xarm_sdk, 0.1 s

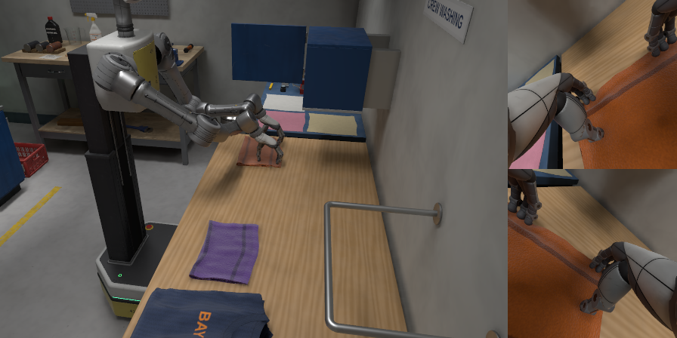R 622 140 819, -2 0 -100, 100 7 -2, 72, tips 11 7 134, 25 95 136, 6 95 135, -12 95 131. L 613 329 819, -2 0 -100, -100 -5 2, 61, tips 12 -13 134, 25 -90 135, 6 -91 135, -11 -89 131. Base. Camera 802 -1524 1749, -13 85 -51, 99 15 1
right.set_servo_cartesian([622.3, 139.8, 819.2, -178.7, 0.2, 94.3])
right.set_gripper_position(588)
right.move_thumb(11.4, 6.9, 134.0)
right.move_index(25.2, 94.9, 135.6)
right.move_middle(6.2, 94.6, 135.4)
right.move_ring(-11.5, 95.0, 131.4)
left.set_servo_cartesian([613.1, 329.3, 819.4, 178.6, -0.2, -87.2])
left.set_gripper_position(498)
left.move_thumb(12.4, -13.3, 134.4)
left.move_index(24.9, -89.6, 135.4)
left.move_middle(6.3, -91.2, 135.1)
left.move_ring(-11.3, -88.8, 131.2)
base.move(0.0, 0.0, 0.0)

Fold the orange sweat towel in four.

right.set_servo_cartesian([621.4, 140.0, 816.1, -178.5, 0.1, 94.2])
right.set_gripper_position(545)
right.move_thumb(12.4, 10.9, 134.0)
right.move_index(25.2, 90.9, 135.6)
right.move_middle(6.2, 90.6, 135.4)
right.move_ring(-11.5, 91.0, 131.4)
left.set_servo_cartesian([613.2, 329.5, 816.9, 178.5, -0.2, -87.2])
left.set_gripper_position(359)
left.move_thumb(13.4, -28.3, 132.4)
left.move_index(23.9, -79.6, 134.4)
left.move_middle(6.3, -84.2, 134.1)
left.move_ring(-11.3, -83.8, 131.2)
base.move(-0.1, 0.0, 0.0)
